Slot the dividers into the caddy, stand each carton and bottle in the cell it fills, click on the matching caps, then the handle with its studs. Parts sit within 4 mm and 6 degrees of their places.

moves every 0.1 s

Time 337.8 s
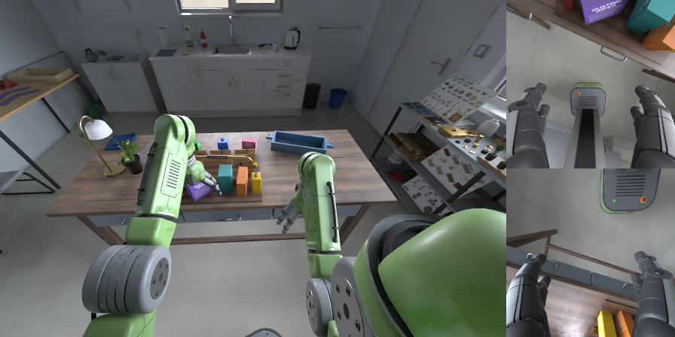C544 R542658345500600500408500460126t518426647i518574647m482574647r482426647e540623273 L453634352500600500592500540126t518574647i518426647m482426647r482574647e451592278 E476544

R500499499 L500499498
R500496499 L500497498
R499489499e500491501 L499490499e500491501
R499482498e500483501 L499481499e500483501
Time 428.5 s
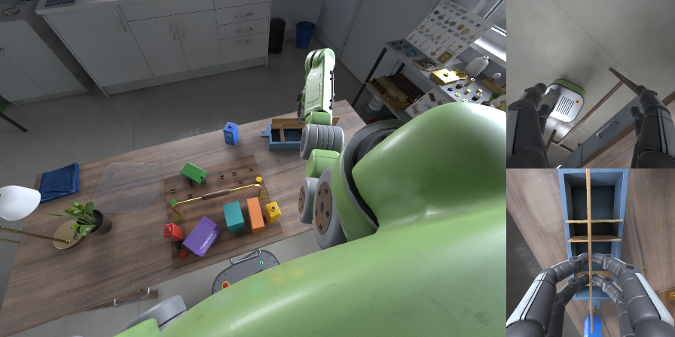C560 R557663404501600499502499400000t519493646i518506646m482506645r482493645e545609329 L366668167500600500417500555126t518574647i518426647m482426647r482574647e430621207 E470560

R498504498
R499503499
R500504499
R501505499
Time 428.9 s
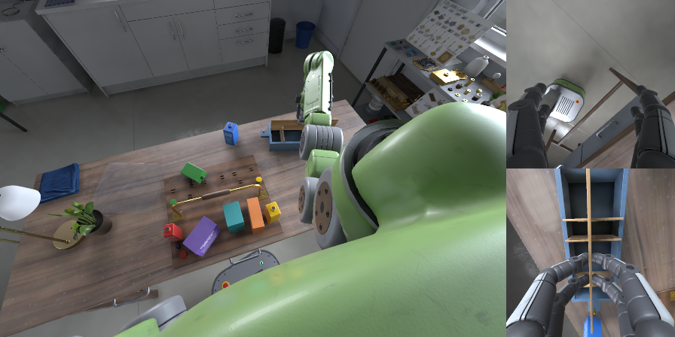C560 R556666404501600499502499400000t519493646i518506646m482506645r482493645e545609329 L366668167500600500417500555126t518574647i518426647m482426647r482574647e430621207 E470560

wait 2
Ri500459467r500537473
hold
R500500499
R500502499
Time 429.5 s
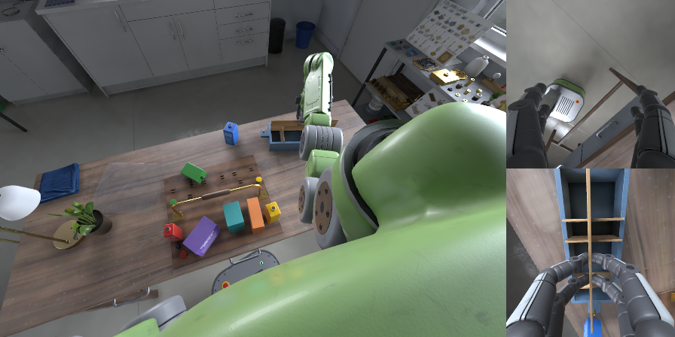C560 R556666404501600499502499400000t519493646i518506646m482506645r482493645e545610329 L366668167500600500417500555126t518574647i518426647m482426647r482574647e430621207 E470560

R501503499500499501500
R501503499
R501502499
R500501499
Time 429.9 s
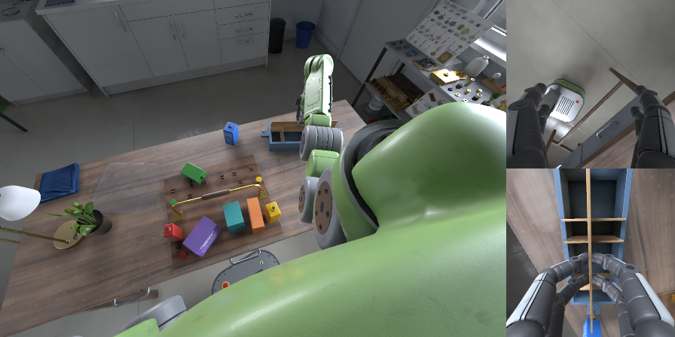C560 R556668404501600499503499400000t519493646i518506646m482506645r482493645e545610329 L366668167500600500417500555126t518574647i518426647m482426647r482574647e430621207 E470560

R499500499
R499500498
R501500498
R502500499
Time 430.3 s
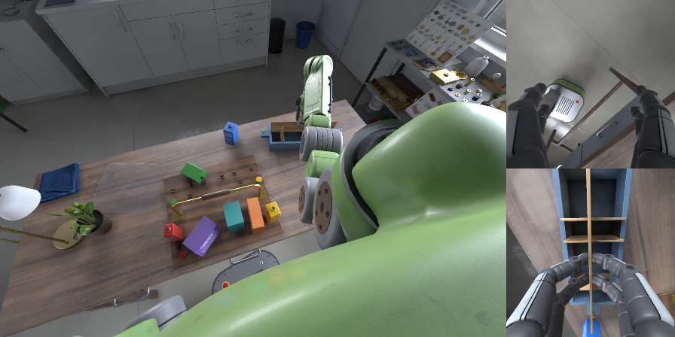C560 R556668404501600499503499400000t519493646i518506646m482506645r482493645e545611329 L366668167500600500417500555126t518574647i518426647m482426647r482574647e430621207 E470560

R502500500
R501500500
R499500500
hold
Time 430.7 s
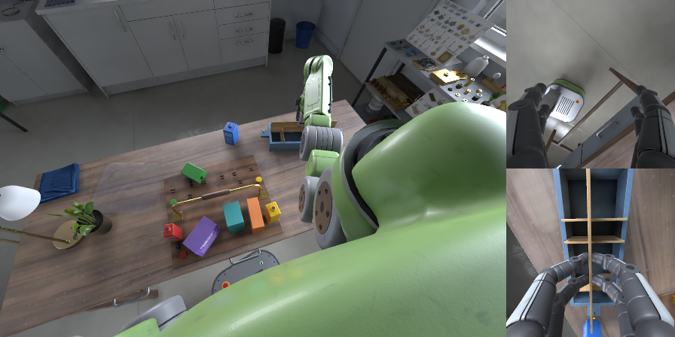C560 R556669404501600499503499400000t519493646i518506646m482506645r482493645e545611329 L366668167500600500417500555126t518574647i518426647m482426647r482574647e430621207 E470560

R499500499
R500501498
hold
R500501499
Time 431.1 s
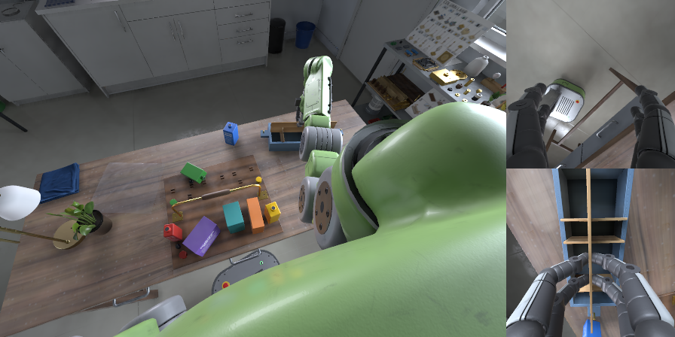C560 R556669404501600499503499400000t519493646i518506646m482506645r482493645e545611329 L366668167500600500417500555126t518574647i518426647m482426647r482574647e430621207 E470560

hold
hold
hold
R500502499
R500505499
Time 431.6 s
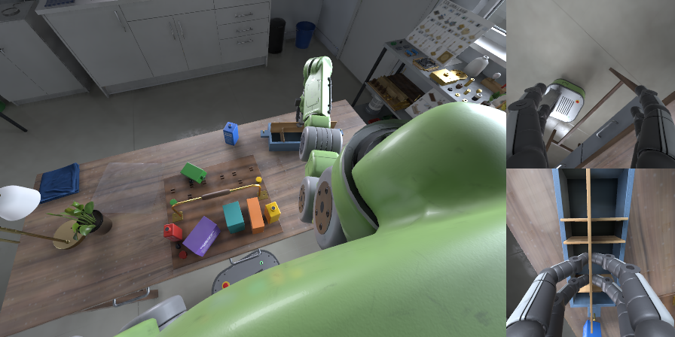C560 R556670404501600499503499400000t519493646i518506646m482506645r482493645e545611329 L366668167500600500417500555126t518574647i518426647m482426647r482574647e430622207 E470560

R500506499
R500506499
R500504499
R500503499
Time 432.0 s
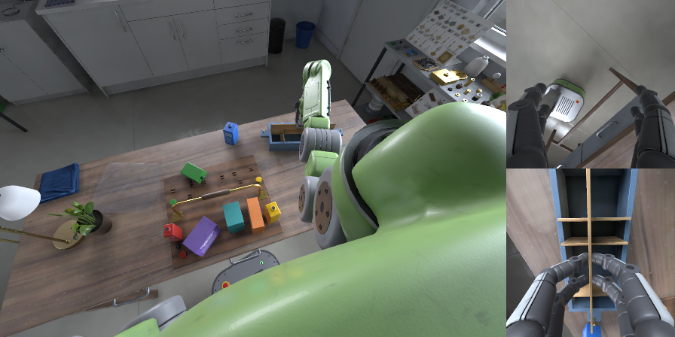C560 R556673404501600499503498400000t519493646i518506646m482506645r482493645e545612329 L366668167500600500417500555126t518574647i518426647m482426647r482574647e430621207 E470560

R501503499
R501504499
R500503499
hold
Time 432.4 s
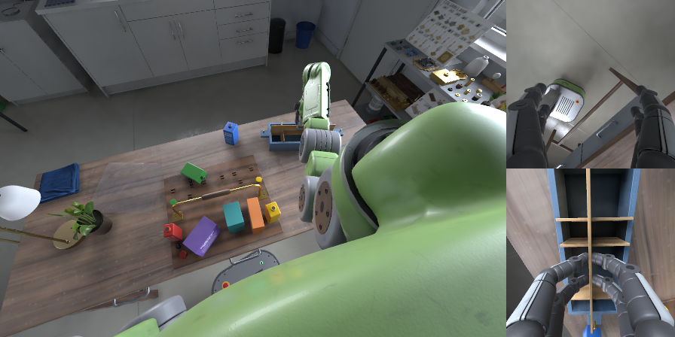C560 R556675404501600499503499400000t519493646i518506646m482506645r482493645e545613329 L366668167500600500417500555126t518574647i518426647m482426647r482574647e430621207 E470560

hold
hold
R500508499
R500516499499500499500
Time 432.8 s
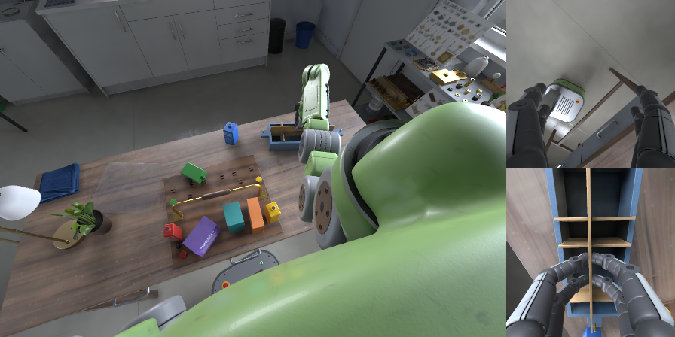C560 R556677404501600498503498400000t519493646i518506646m482506645r482493645e545614329 L366668168500600500417500555126t518574647i518426647m482426647r482574647e430621207 E470560

R501517499
R501513499
R500507499
hold
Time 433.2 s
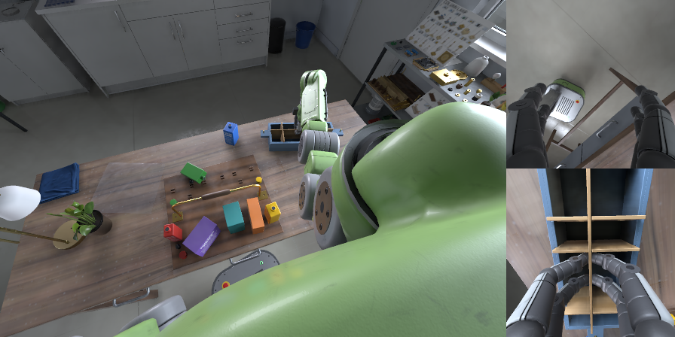C560 R556682404501600498503498400000t519493646i518506646m482506645r482493645e545615329 L366668167500600500417500555126t518574647i518426647m482426647r482574647e430621207 E470560

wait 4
Rt500516492i500476486m500478488r500521489
Rt500499500i500499500m500499500r500501500
Ri500501500m500501500r500499500
Rt500499500i500501500m500501500r500499500
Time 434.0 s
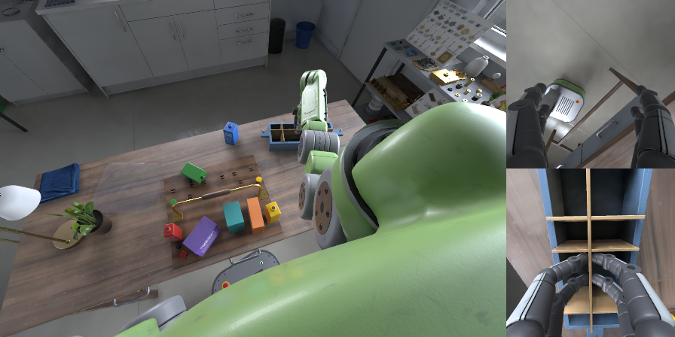C560 R556682404501600498503498400001t519491646i518508647m482508646r482491646e545615330 L366668168500600500417500555126t518574647i518426647m482426647r482574647e430622207 E470560

R501501499t500499499i500501499m500501499r500499499
Rt500498499i500502499m500502499r500498499
Rt500497500i500503500m500503500r500497500
Rt500498500i500502500m500502500r500498500
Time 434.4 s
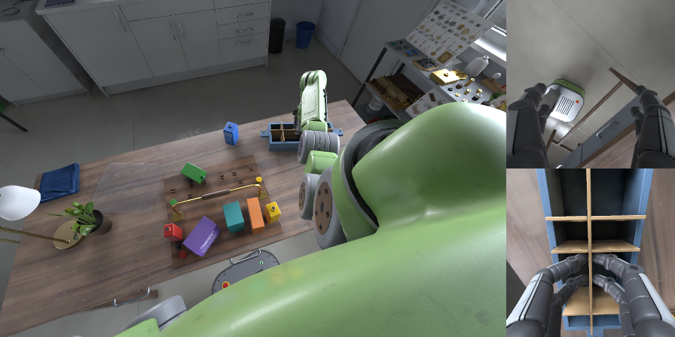C560 R557682404501600498503498400007t519489646i518511646m482511645r482488645e545615329 L366668167500600500417500555126t518574647i518426647m482426647r482574647e430621207 E470560

Ri500503501m500502501r500499501
Rt500499501m500502501r500499501
Rt500498501m500502501r500499501
Rr500499501
Ri500501500m500502500
R500492499t500495500i500506500m500506500r500494500
R500480499t500489500i500511500m500511500r500489500
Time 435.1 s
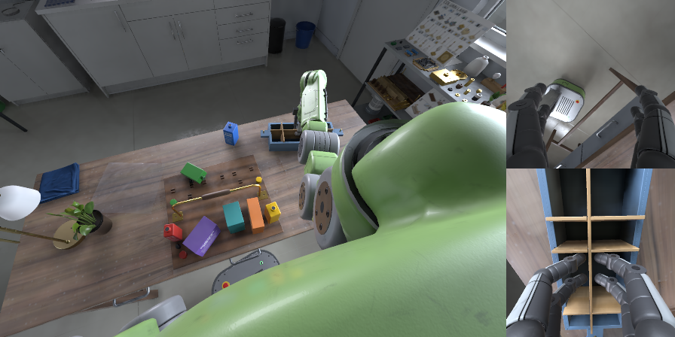C560 R556681404501600498503498400014t519485647i518515647m482515646r482485647e545615329 L366668167500600500417500555126t518574647i518426647m482426647r482574647e430621207 E470560

R494471496501501501500t500485500i500516500m500515500r500484500
R485469491501503502500t500483500i500518500m500518500r500482500
R473475484501504503500t500483500i500518500m500519500r500482500
R462487479501505503500t500486500i500515500m500515500r500485500
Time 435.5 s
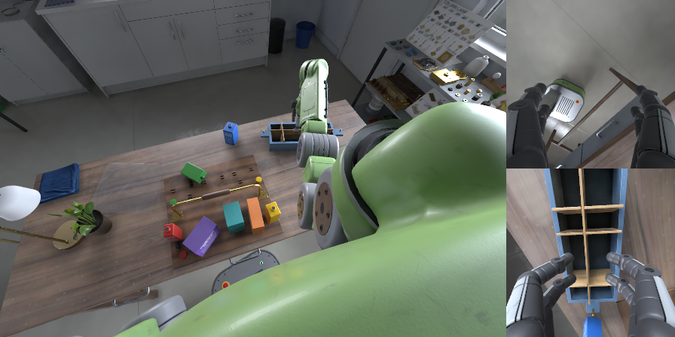C560 R550669401499600500499500400054t519465647i518534647m482534647r482466647e543614325 L366668167500600500417500555126t518574647i518426647m482426647r482574647e430621207 E470560

R456497476501505504500
R454501476502506505500
R453503476502506505500
R454504475502506504500
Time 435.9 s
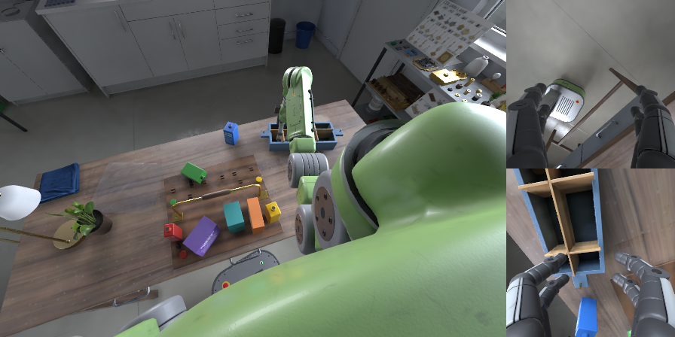C560 R530669391494600504490503401071t519456647i518543647m482543647r482457647e536621313 L366668168500600500417500555126t518574647i518426647m482426647r482574647e430622207 E470560

R455504475502506504500
R454504475502506505500
R454504475502506505500
R455504476502506504500
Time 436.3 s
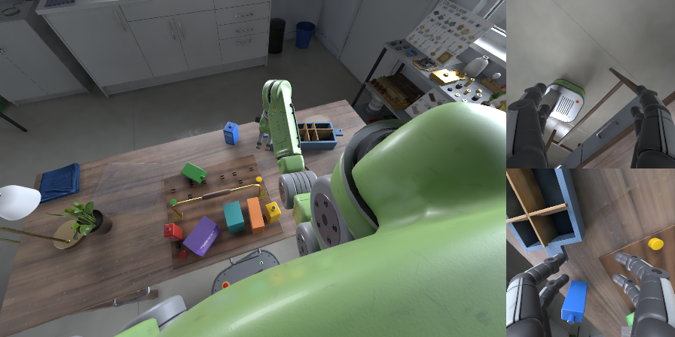C560 R510670381489599509481507402071t519456647i518543647m482543647r482456647e531628303 L366668168500600500417500555126t518574647i518426647m482426647r482574647e430622207 E470560

R455504476503506504500
R455504475503506505500
R456503475503505505500
R455503476503505504500
